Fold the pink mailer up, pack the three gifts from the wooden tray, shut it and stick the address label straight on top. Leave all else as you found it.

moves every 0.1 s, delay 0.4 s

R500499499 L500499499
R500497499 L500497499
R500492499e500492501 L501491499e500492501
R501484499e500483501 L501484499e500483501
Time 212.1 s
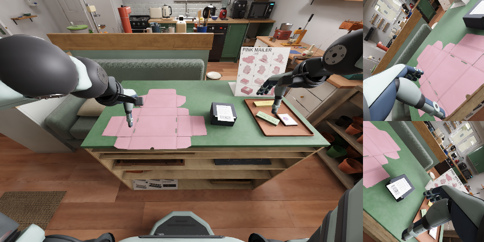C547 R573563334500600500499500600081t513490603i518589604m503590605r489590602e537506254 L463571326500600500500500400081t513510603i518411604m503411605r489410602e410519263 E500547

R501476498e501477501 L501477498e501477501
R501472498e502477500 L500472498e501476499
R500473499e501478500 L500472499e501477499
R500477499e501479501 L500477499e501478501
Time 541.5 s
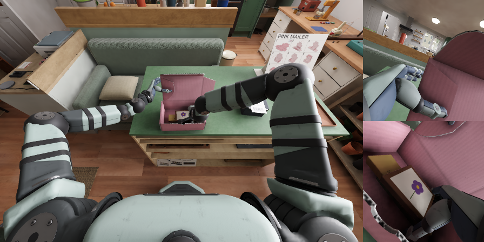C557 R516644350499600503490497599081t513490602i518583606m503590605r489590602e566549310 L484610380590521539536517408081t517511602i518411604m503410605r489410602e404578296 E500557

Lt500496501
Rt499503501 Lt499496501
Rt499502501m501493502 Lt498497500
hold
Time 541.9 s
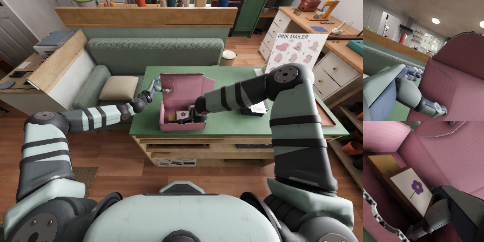C557 R516644350499600503490497599081t514491603i517583606m504590605r489590602e566549310 L484610380590521539536517408081t518508603i518411604m503410605r489410602e404578296 E500557

Lt498497500
Lt497498500
Rm500494501
Ri500490502
Lt497498500
hold
Ri500490502 Lt496497500
hold
hold
Lt496498501
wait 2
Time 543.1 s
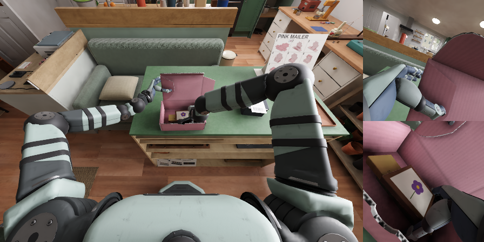C557 R516645350499600502490497599081t513491603i517583606m503590605r489590602e566549310 L484610380590521539536516408081t515508602i518411604m503410605r489410602e404578296 E500557

Rm501494502 Lt496497500
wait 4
Rt499503500
L499501493
L495501476
R503505494 L486501466t497498500
R503487492m501494503 L474500467
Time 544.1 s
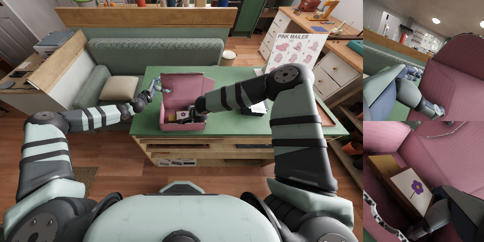C557 R516645350499600502490497599081t513491603i518583606m503590605r489590602e566549310 L484610380590521539536516408081t514507603i518411604m503410605r489410602e404578296 E500557

R503468492496500499500 L467499471501501500500t499499500
R502453493m500499500 L465498468t501502501
R505451493500501501500t500499501i500506499m499504498 L470499460500501501500t502504501
R511454494501501504500t500497501i500511498m499505498 L480499452500501503500
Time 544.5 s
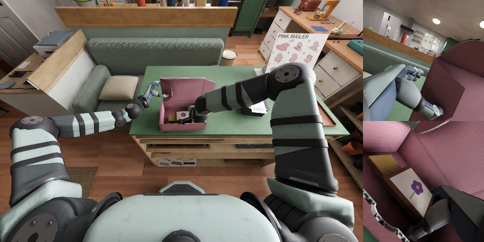C557 R516644349500600501490499599081t513492602i518582606m504590606r489590602e566548309 L480610370589521539536516408081t511506603i518411604m503410605r489410602e399578291 E500557

R523463497502500510500t501497500i500514497e549488479 L494500455498502508500t502503500
R540477499503500517500t501498500e577509474 L508502471495503515500
R554488501505500523500e590524462 L519503487493505522500
R559493502506501526500t500499500e588534449 L524504496492506527500e505480512
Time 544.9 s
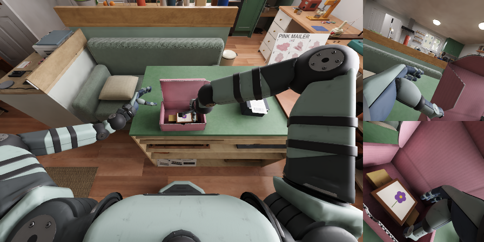C557 R518626346499600499490501600077t512493603i517577607m504587606r489590602e570536303 L466610356590522539536517408081t511509603i518411604m503410605r489410602e387576276 E500557

R557493502506501526500i500501500e578546441 L525504498492506529500
R554492502506501526500 L523504498492505530500
R549493507506501527500 L523504498492505530500
R539494517506503528500 L524504499492505530500
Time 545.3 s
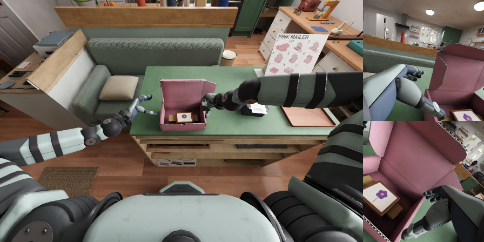C557 R534617347474596505491493599081t513490603i517588604m503589606r489590602e597538291 L469612345583545532527517405081t513511603i518411604m503410605r489410602e382573267 E500557

R527497527505506528500 L524505500491505530500
R515497535504507528500 L524506500491505530500
R507498538504508528500 L524507499491505530500
R503497539504508528500 L526508498491505530500
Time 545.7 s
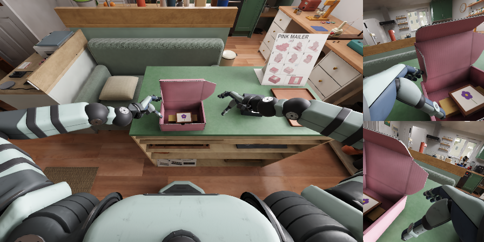C557 R554614350440579513498482598081t513489603i517589604m503589606r489590602e624558267 L478615344559579519512515402081t513511603i518410604m503410605r489410602e390559280 E500557

R501497540504508527500 L523515500492505526500
R496497542503507523500 L515531504495503517500e549511519
R485498540502505516500 L505544507497502509500e528527519
R468498532501503508500 L499546508499501503500e515531517
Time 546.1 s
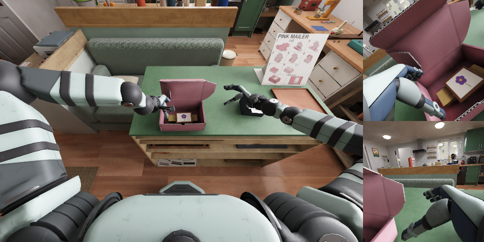C557 R560612365416549524516480597081t513489603i517588604m503589606r489590602e624565269 L487618344522597505500505400081t513511603i518411604m503410605r489410602e417539296 E500557

R465497520 L497542504
R479499509 L495543500t502482509
L495543501t502472515
L500502503500500500500t502467518
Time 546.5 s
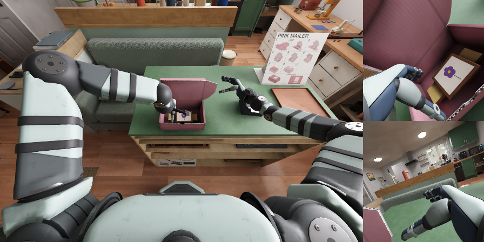C557 R556610382408522532529483594081t513489603i517588604m503589606r489590602e614573284 L492630347500600498496498400081t511521599i518411604m503410605r489410602e439540304 E500557

Lt503463517
R498500501 Lt504461514
Lt506460513
R499497497 Lt507458512
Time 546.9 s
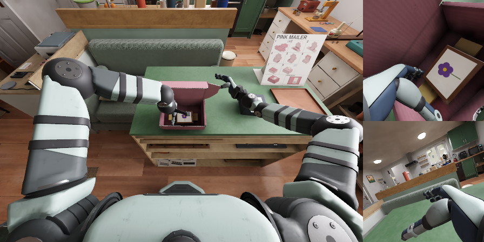C557 R549610387408521533530483594081t513489603i517588604m503589606r489590602e609575293 L493635348500599490496490401081t511531590i518411604m503410605r489410602e441545308 E500557

Lt508458511
L497512500t508458511
L497511501t509457510
L497511500t509456510
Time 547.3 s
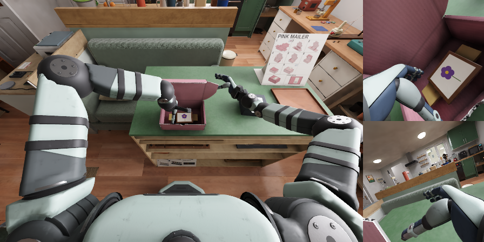C557 R549610386408521533530483594081t513489603i517588604m503589606r489590602e609575291 L493633347500599487496487401081t509525596i518411604m503410605r489410602e441543306 E500557

L498510498t509456510
L498511497
L498511498t509458508
L498511499t509460507
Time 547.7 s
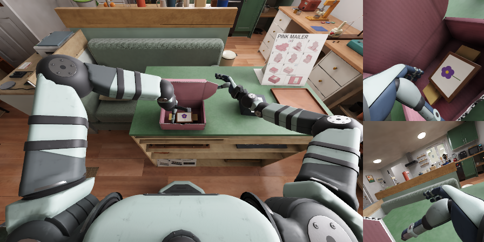C557 R549610386408521533530483594081t513489603i517588604m503589606r489590602e609575291 L493632348500599487496487401081t510522598i518411604m503410605r489410602e441543306 E500557

L498511499t510462507
L498511499
hold
L498510500506500500500
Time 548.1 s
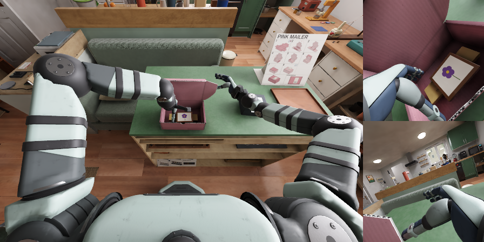C557 R549610386408521533530483594081t513489603i517588604m503589606r489590602e610575291 L493631348500599487496487401081t510517600i518411604m503410605r489410602e441542306 E500557

L496505501508501500500t510465505
L495500503511501500500
L494496505513501500500
L496493504511502500500t499501500
Lt494522498
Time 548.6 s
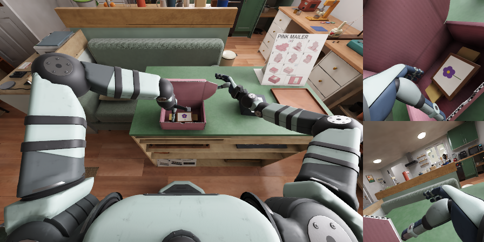C557 R549610386408522533530483594081t513489603i517588604m503589606r489590602e610575291 L493630348500599488495488401081t511514602i518411604m503410605r489410602e441542306 E500557

L498501497t493526497
L498516498t495518496
L499529500
L499533500
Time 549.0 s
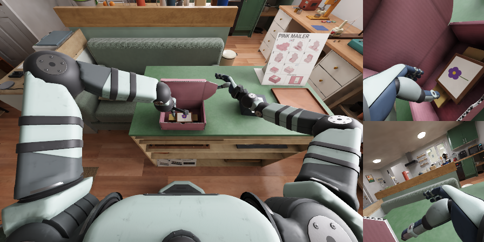C557 R549610385408522533530484594081t513489603i517588604m503589606r489590602e610574289 L491629349499600500493500400060t520483607i518411604m503410605r489410602e439540303 E500557

L499531499
L499526498e502521508
L499522499
L499521500
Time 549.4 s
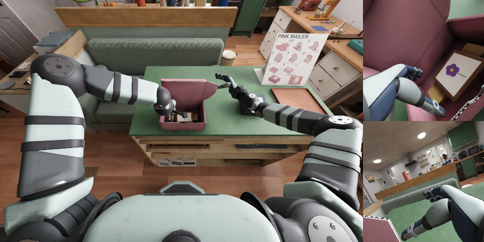C557 R549610386408522533530483594081t513489603i517588604m503589606r489590602e610574290 L491634349499600502492502400081t513509604i518411604m503410605r489410602e440543305 E500557

L499521499
L498521498
Lm501497501
Lt502495502
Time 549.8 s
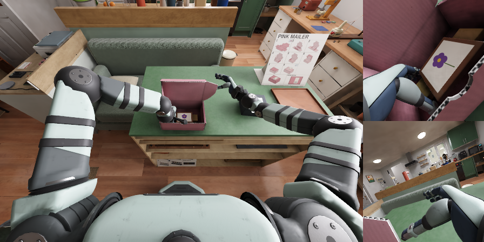C557 R549611385408522533530483594081t513489603i517588604m503589606r489590602e610574290 L491645349500600503492503400081t513511603i518411604m503411605r489410602e441551308 E500557

Lt502494503m502496502
R498501498 Lt503492503m502495502
R499502489500502500500 Lt503491503m502494502
R499502482500503500500 Lt503490503m502493502
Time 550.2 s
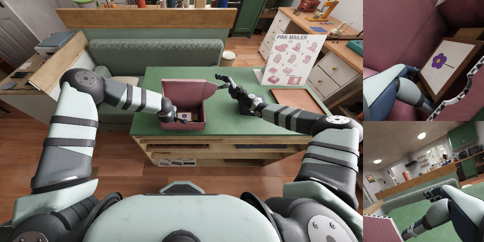C557 R549611387408521533530483594081t513489603i517588604m503589606r489590602e609575292 L492646352500600505493505400081t511515601i518411604m502413604r489410602e442553311 E500557

R498502479 Lt503489503
R497503479 Lt504488503m502492502
R495504480500500500500 Lt504488503
R494504484
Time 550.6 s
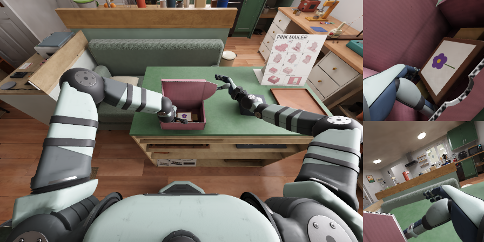C557 R549611384409521534531483593081t513489603i517588604m503589606r489590602e610575291 L492646352500600505493505400081t511515601i518411604m503413604r489410602e442553311 E500557

R496503492t501495499 Lt504489503m502493501
R497502499t502493498 Lt504489503
Rt502492498 Lt504488503
Rt502492498 Lt504488504m503493500
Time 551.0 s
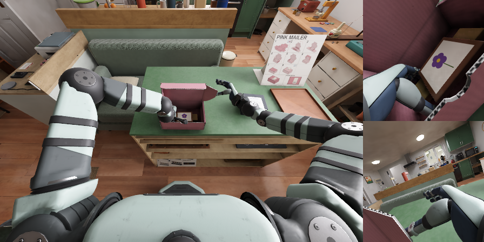C557 R549611375409521537533483593081t512493604i517588604m503589606r489590602e615574286 L491646352500600505493505400081t512513602i518411604m503411605r489410602e442552311 E500557

Rt502491497 Lt505487504
Lm503492499
Rt502492497
Rt502492498 Lt505486504
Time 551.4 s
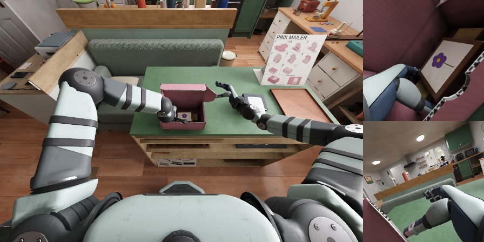C557 R548612373409521537533482593081t512493604i517588604m503589606r489590602e616574285 L491646352500600505493505400081t512513602i518411604m503411606r489410602e442552311 E500557

Lm502493499
Lt505485504
R493503495t501495498 Lt505485504
R486504487 Lt505484504m501496500
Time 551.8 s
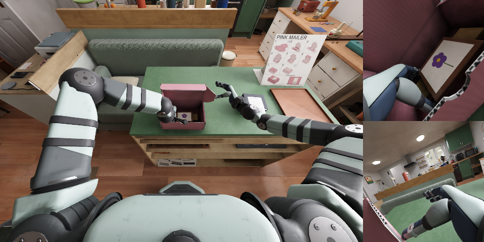C557 R548612373409521537533483593081t513490603i517588604m503589606r489590602e616574285 L491646352500600505493505400081t512513602i518411604m504410606r489410602e442552311 E500557

R478502486 Lm501497501
R470499492t500496499 Lt506483504m501498501
R465498503500500500500t500498499 Lm501499501
R464498513 Lt507482504m501500501
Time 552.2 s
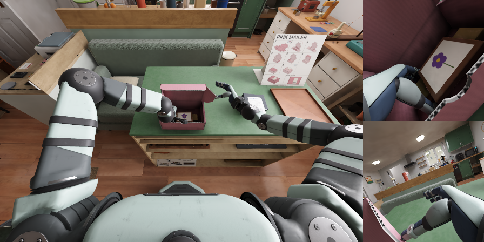C557 R547612371409521537533483593081t513488603i517588604m503589606r489590602e616574284 L491646351500600504493504400081t512513602i518411604m504407604r489410602e442552311 E500557

R468499522t499500500 Lm501501502
R473500528t499502501 Lt507481505m501502502
R482501531t499503501
R489502530t499504502e484505513 Lm500503502
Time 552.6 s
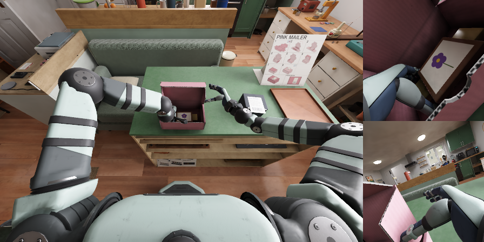C557 R536611367409521536533483593081t513485602i517588604m503589606r489590602e613574288 L491646352500600503493503400081t512513602i518411604m504406604r489410602e442552311 E500557

R495502521t500505502e491505507 Lt507481504m500504502
Re496503504 Lm500505502
Rt499506502 Lt507480504
Lm500506503
